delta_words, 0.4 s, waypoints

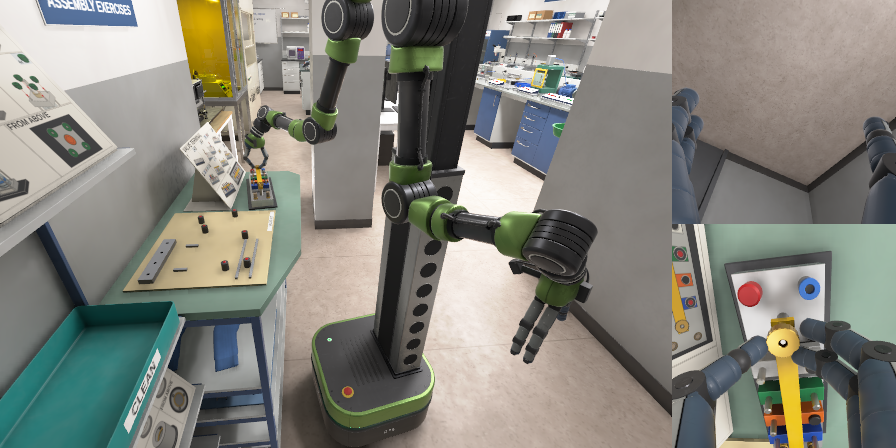R -362 551 1478, 1 100 1, 97 -1 24, 21, tips 0 -21 144, 12 21 146, -12 13 144. L 399 479 429, 6 100 -4, 81 -2 59, 126, tips 0 75 145, 12 -74 147, -12 -74 147. Base. Camera 649, 1 51 86, 100 -2 0

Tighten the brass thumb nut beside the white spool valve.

R left 1 up 1 near 1 ccw 55 close 3t500503499i500501500m500499500 L right 0 B500500500
